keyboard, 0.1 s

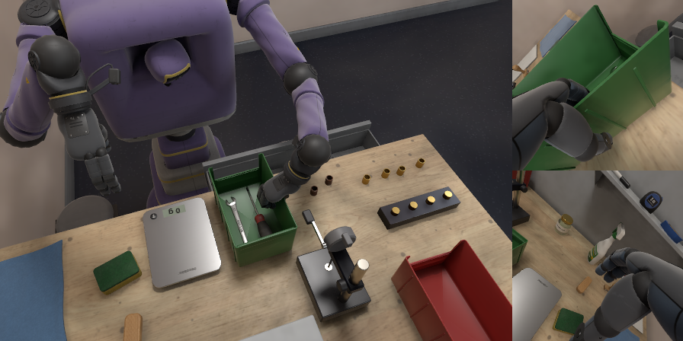R -284 525 402, 0 100 0, 31 0 -95, 83, tips 17 -11 104, 26 92 107, 7 92 107. L 46 783 487, 13 99 5, 93 -14 33, 15, tips 17 -26 105, 26 -56 106, 7 -56 106. Camera 848, -1 80 60, 100 1 0

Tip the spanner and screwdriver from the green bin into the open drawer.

L> f6 x6 thumb 1 -7 -3 index 0 5 -2 middle 0 3 -1
